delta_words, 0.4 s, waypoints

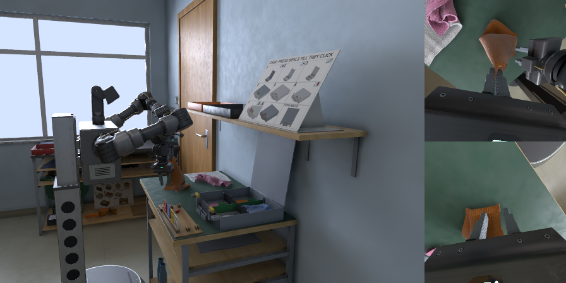R -269 553 1735, 9 99 12, -97 6 24, 34. L -251 426 1846, 8 98 -18, -54 -11 -83, 5. Base. Camera 1381, 0 17 99, 100 -1 0

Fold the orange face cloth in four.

R right 2 down 13 away 7 tipnear 2 L right 0 tipaway 0 open 2
